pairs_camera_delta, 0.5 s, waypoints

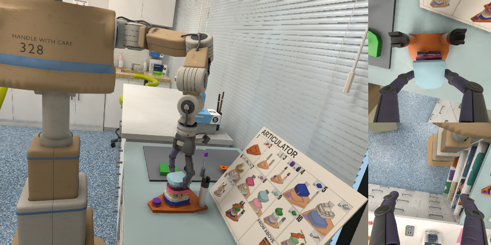R -560 -205 645, -15 94 30, 93 4 36, 126, tips 0 -74 146, 0 74 147. L -17 171 823, -15 94 29, 51 33 -79, 56, tips 0 36 146, 0 -36 146. Base. Camera 509, 15 -94 -30

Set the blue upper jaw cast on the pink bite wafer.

R: rotation rx=+0.1 ry=+0.0 rz=+0.1 | L: position x=-1 y=+9 z=+2 rotation rx=+0.1 ry=-0.3 rz=+0.0 grip=-15 thumb thumb_x=+0 thumb_y=-16 thumb_z=-3 index index_x=+0 index_y=+23 index_z=-5 | base forward=+0 left=+0 turn_left=+0.0
